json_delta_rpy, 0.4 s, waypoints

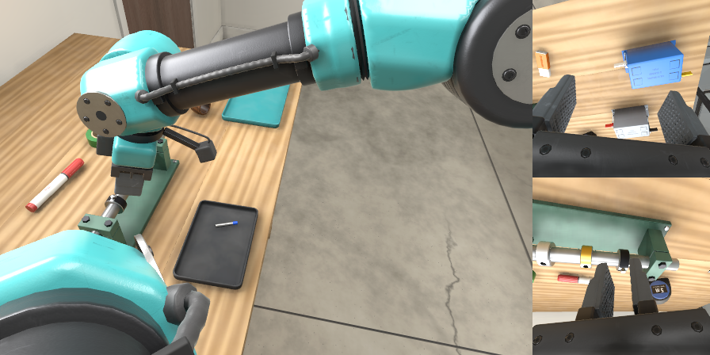R 839 -3 110, 21 21 -95, -70 72 0, 21. L 591 274 177, 0 0 -100, 0 100 0, 94. Camera 468 221 516, 35 -61 -71, -84 -54 5

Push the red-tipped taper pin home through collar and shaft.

{"right": {"position": {"x": -28.0, "y": -25.9, "z": 12.1}, "rotation": {"roll": 0.1, "pitch": 0.1, "yaw": 0.0}, "grip": 0.53}, "left": {"position": {"x": 0.1, "y": 0.1, "z": -0.1}}}
